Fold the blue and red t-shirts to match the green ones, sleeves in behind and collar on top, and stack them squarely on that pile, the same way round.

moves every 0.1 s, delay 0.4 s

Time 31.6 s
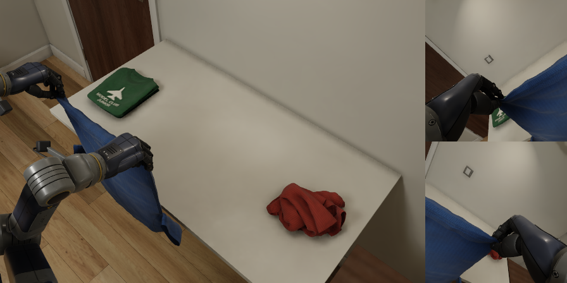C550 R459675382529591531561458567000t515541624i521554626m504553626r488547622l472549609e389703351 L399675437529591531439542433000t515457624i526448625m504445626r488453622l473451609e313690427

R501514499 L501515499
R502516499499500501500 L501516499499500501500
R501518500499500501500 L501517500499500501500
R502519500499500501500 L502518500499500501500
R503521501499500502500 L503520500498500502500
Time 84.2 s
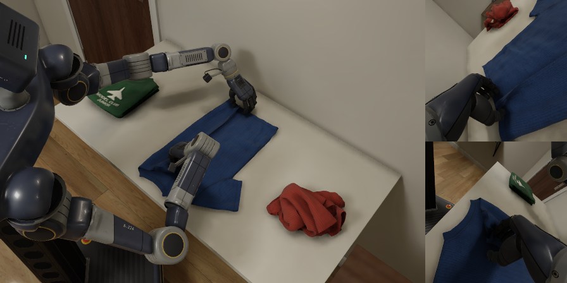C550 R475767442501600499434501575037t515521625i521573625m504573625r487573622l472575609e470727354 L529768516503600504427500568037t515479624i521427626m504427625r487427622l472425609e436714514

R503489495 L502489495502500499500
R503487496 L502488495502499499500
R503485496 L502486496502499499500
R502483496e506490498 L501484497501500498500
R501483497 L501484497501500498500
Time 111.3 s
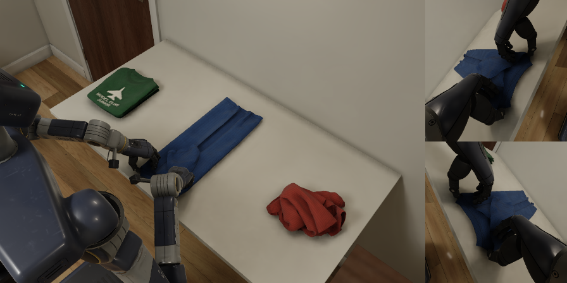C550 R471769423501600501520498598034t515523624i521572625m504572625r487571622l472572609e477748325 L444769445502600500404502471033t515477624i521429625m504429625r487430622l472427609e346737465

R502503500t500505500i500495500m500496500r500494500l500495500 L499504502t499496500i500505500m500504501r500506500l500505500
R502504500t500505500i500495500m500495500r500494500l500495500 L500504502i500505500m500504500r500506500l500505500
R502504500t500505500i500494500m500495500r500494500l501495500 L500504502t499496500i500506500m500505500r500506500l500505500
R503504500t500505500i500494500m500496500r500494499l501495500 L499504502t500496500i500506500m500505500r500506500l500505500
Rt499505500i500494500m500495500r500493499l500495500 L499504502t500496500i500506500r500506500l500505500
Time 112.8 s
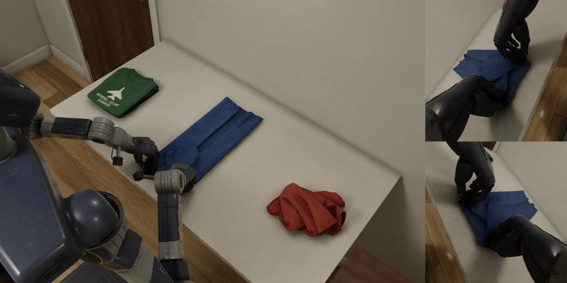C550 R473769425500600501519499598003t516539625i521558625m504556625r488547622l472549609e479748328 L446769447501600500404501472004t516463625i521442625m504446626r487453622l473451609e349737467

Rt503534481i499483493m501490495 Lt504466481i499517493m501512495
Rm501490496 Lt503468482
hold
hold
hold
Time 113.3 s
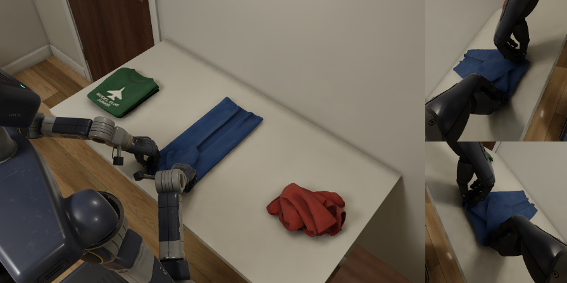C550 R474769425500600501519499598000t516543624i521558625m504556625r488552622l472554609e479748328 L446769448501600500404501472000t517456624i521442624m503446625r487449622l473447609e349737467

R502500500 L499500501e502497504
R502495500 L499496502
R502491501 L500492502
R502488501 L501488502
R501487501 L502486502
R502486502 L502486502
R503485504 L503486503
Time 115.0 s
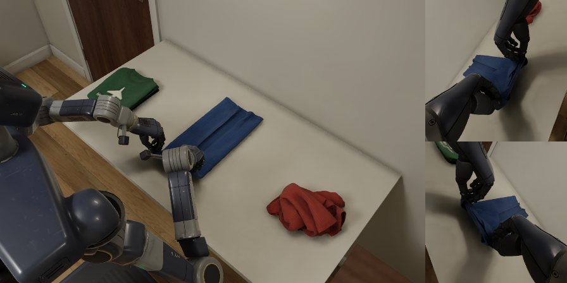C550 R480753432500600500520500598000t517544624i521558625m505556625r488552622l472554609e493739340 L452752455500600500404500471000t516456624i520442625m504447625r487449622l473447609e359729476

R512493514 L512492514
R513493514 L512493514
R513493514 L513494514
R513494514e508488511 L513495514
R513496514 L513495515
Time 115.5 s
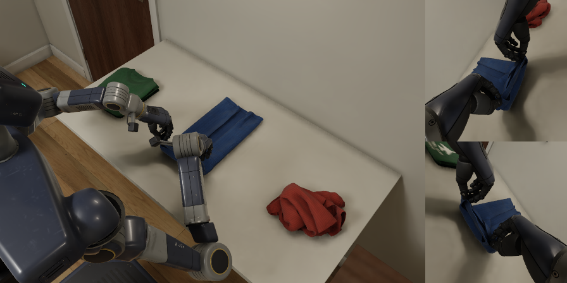C550 R487747440500600500520500598000t517544624i521558625m505556625r488552622l472554609e498733347 L459747462500600500404500471000t516456624i520442625m504447625r487449622l473447609e365723479

R514497515 L513497515
R513498515 L513498515e509492503
R513499514 L513499515e509491503
R513499514 L512499514
R513499514 L512499514
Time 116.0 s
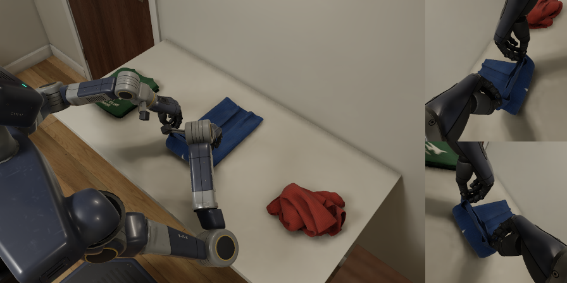C550 R495744448500600500520500598000t517544624i521558625m505556625r488552622l472554609e502727353 L467744471500600500404500472000t516456624i520442625m504447625r487449622l473447609e370720482

R513499514 L513499514
R513499514 L513500514
R513499514 L513500514
R512500513 L511499514
R511500512 L510499512
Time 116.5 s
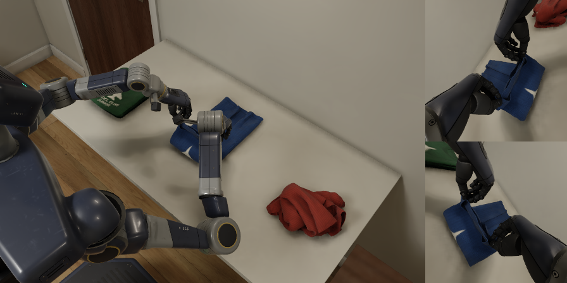C550 R502744456500600500520500598000t517544624i521558625m505556625r488552622l472554609e503723359 L475744479500600500404500471000t516456624i520442625m504447625r487449622l473447609e375716483

R510499511 L510499511
R509499510 L509499510
R508499508 L508499509
R507499507 L507499508
R506499507e501492507 L506499507
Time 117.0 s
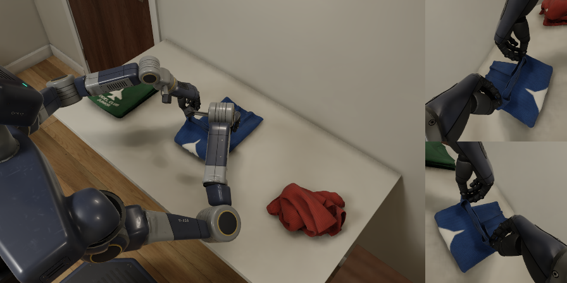C550 R510744464500600500520500598000t517544624i521558625m505556625r488552622l472554609e503719365 L482744487500600500404500472000t516456624i520442625m504447625r487449622l473447609e381714483

R505499506 L505500505
hold
R500499500 L500499500
hold
L499499500
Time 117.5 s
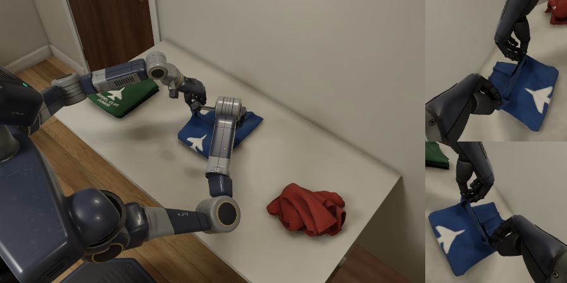C550 R514744470500600500520500598000t517544624i521558625m505556625r488552622l472554609e503716370 L487744493500600500404500471000t516456624i520442625m504447625r487449622l473447609e386712482

hold
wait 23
B505500500
B516501500
B528501501
B537502501
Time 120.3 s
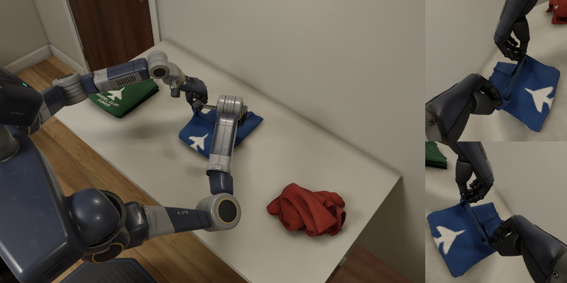C550 R515744471500600500520500598000t517544624i521558625m505556625r488552622l472554609e503715370 L488744493500600500404500471000t516456624i520442625m504447625r487449622l473447609e386711482

B541502501
B541502501
B535501501
R497497496 B525501501
B512500501
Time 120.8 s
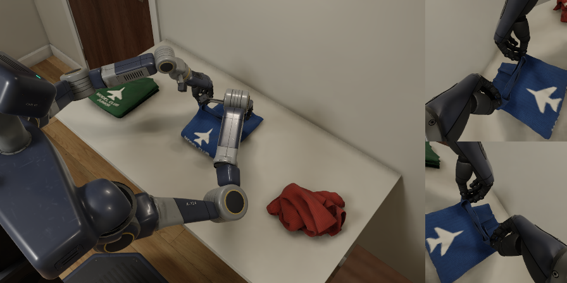C550 R522744479500600500519500598000t517544624i521558625m505556625r488552622l472554609e510715379 L494744502500600500404500471000t516456624i520442625m504447625r487449622l473447609e394711490

hold
hold
hold
hold
hold
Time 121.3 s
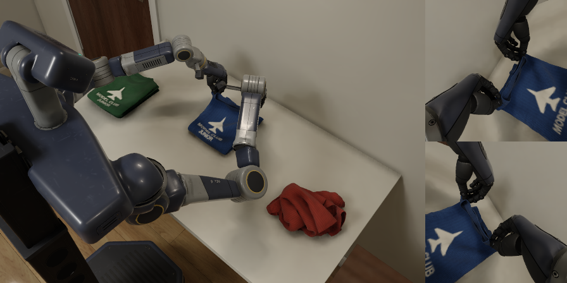C550 R533744492500600500519500598000t517544624i521558625m505556625r488552622l472554609e522715391 L506744515500600500404500471000t516456624i520442625m504447625r487449622l473447609e404711503

hold
hold
hold
hold
hold
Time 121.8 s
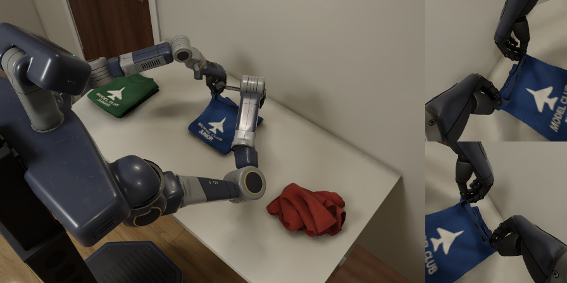C550 R533744492500600500519500598000t517544624i521558625m505556625r488552622l472554609e521715391 L505744514500600500404500471000t516456624i520442625m504447625r487449622l473447609e404711502

R501503501 L501503501
R502507502501500500500 L502507502500500499500
R503511502 L503511502
R504513503502500499500 L503513503501500498500
R504513504 L504514504
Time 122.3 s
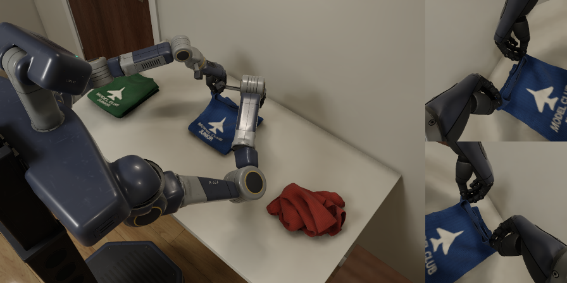C550 R533744492500600500519500598000t517544624i521558625m505556625r488552622l472554609e521715391 L505744514500600500404500471000t516456624i520442625m504447625r487449622l473447609e404711502

R504514503502500500500 L504514504501500498500
R504514503502501500500 L504514504
R505514503502501499500 L504514504501500498500
R505514504502500499500 L504513504
R504513504 L503513504500500498500
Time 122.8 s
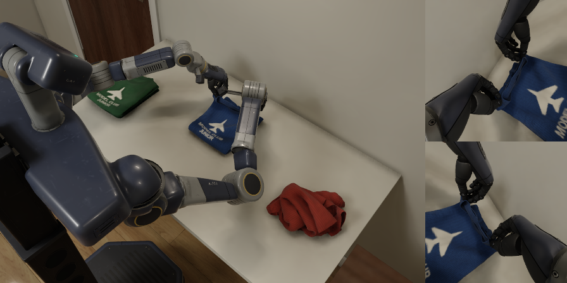C550 R535750494501600503519497598000t517544624i521558625m505556625r488552622l472554609e520718392 L507750516502600501404503471000t516456624i520442625m504447625r487449622l473447609e404715501

R503511503501500500500 L503511503
R502508502502500500500 L502508502501500499500
R501504500 L501504500
hold
hold
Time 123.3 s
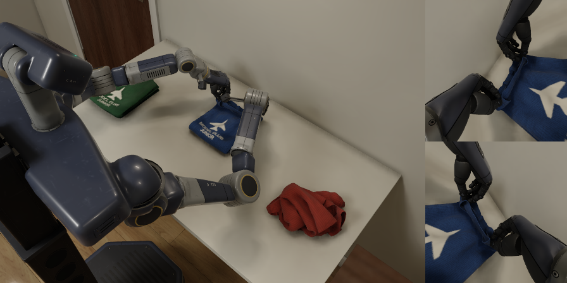C550 R538758496501600506519494598000t517544624i521558625m505556625r488552622l472554609e518721392 L510758519506600502404506471000t516456624i520442625m504447625r487449622l473447609e405718499

hold
L499499500
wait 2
R500500500t503529484i499485494m500491496r500501500l500501500 L500500500t503471484i500515494m500508496r500499500l500499500
R500502500t501513493i499494497m500499498r499507500l499507501 L500501500t501488493i500506497m500500498r500493500l499494500
R500502501t499491500i499505500m500508500r500513500l500511500 L501502501500500499500t499510499i500494500m500489500r500484501l499488500
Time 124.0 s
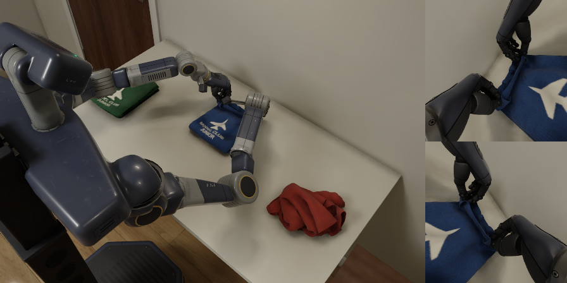C550 R539761497501600507519493598000t517544624i521558625m505556625r488552622l472554609e517722392 L511761520507600502405507471000t516456624i520442625m504447625r487449622l473447609e405719498

R501502501t498481500i499510500m500512500r500511500l500512500 L501503501t498520501i499489501m500485500r501487500l500486500
R501502501t498478501i500511501m500512500r500509500l501507500 L500502501t499522502i500488502m500485501r501492499
R500502501501500499500t499485501i500507501m500506500r500507500l501507500 L500502500t499515502i500493501m500493501r500495499l501492500
R500502501t500495500i500502500 L501502500t500505500m500498500
R501502500 L501502501t500499500m500501500
R501502500t500501500 L501502501500500499500t500499500
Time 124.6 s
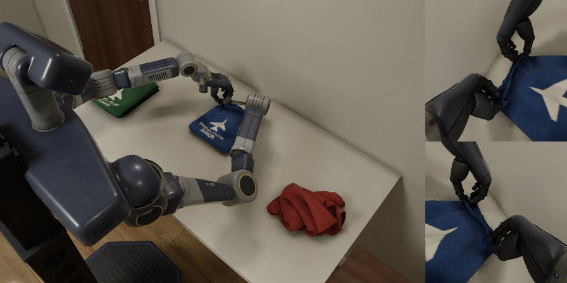C550 R539762498501600507520493598017t516533624i521565625m504565625r488564622l472566609e517722393 L511762521507600502405508471017t515467624i521435625m504435625r488435622l472434609e406720498

R500501501 L501502501r500499500
R500501501501500500500r500497500l500498500 L500502500
R501501501t500505499i500498500m500499500r500495500l500495500 L500501500
Rt500507499i500497500m500498500r500495500 L500501500
R499500499
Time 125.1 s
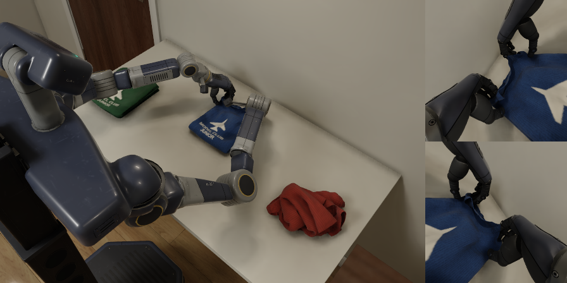C550 R540764499502600508519492598030t515524624i521569625m504569625r488570622l473571609e516722394 L512763522508600502405508471030t515476624i521431626m504431625r487431622l473428609e407720497

Rr500498500l500498500
Rt500501500i500499500m500499500r500498500l500498500
Rt500499500r500498500l500498500
Rm500499500r500498500l500498500
R500499500t500498501 L501499500
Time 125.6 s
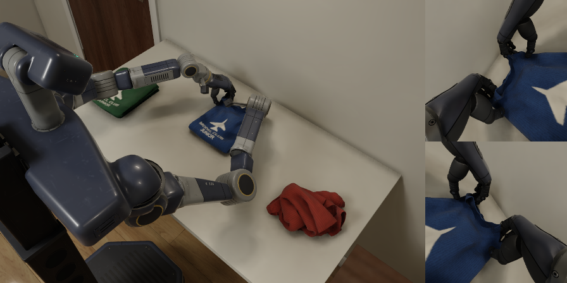C550 R540764499502600509519491598022t515530623i521566625m504567625r488564622l473566610e516722394 L513764522508600502405508471030t515476625i521431626m504431625r487430622l473428609e407720497

R502499503 L504499503
R504499506 L507499506
R505499507m500499500r500499500l500499500 L508500508e512490500
R505500508 L509500508
R506499509r500499500 L510499509
R506499508r500499500 L510499508
R505499506 L508499508
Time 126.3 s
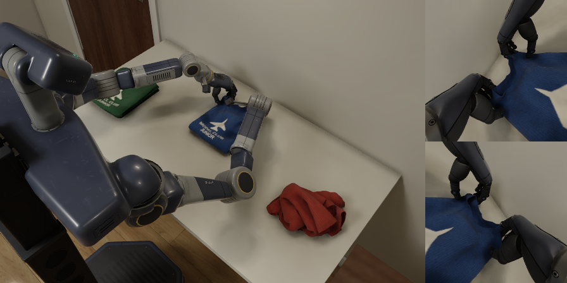C550 R542764501502600509519491598022t515529624i521566625m504566625r488562622l473563609e516721396 L515764524508600502405508471030t515476625i521431626m504431625r487430622l473428609e410719496

R504497505 L506497506501500499500
R502494503502500499500 L503493503501500498500
R502489501503500499500 L501489502501500497500
R501484500503500500500 L500483501501500497500
R500480500503500500500t500498500i500502500m500502500r500505500l500505500e505493498 L499481500501500497500
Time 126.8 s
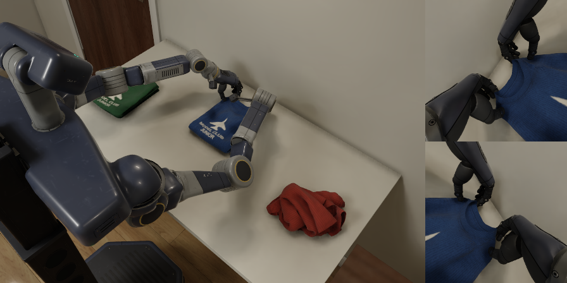C550 R545764506502600509519491598022t515529624i521566625m504565625r488560622l473562609e514717402 L520765529508600502405508471030t515476625i521431626m504431625r487430622l473428609e417714495

R499482498502501500500t500496500i500503500m500504500r500509500l500508500 L498482499
R498485497500502500500l500508500 L497485498500499500500
R497486495r500505500 L496486497500498501500
R496485494499501500500 L494486496
R495486492499501500500 L493486494500499501500
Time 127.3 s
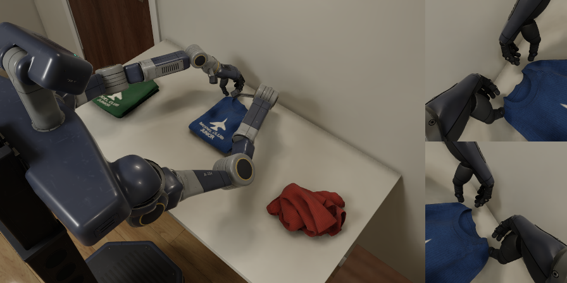C550 R547758507502599513519487597023t515528624i521566625m504566625r488561622l472563610e515715402 L522758531513599504405513471030t515476625i521431626m504431625r487430622l473428609e417713496

R494487490499501500500 L491487493500499501500
R493488489499501500500 L490488493500498501500
R493489489499502500500 L490489492
R493491490 L491490492499499501500
R494492490 L491492493e494496504
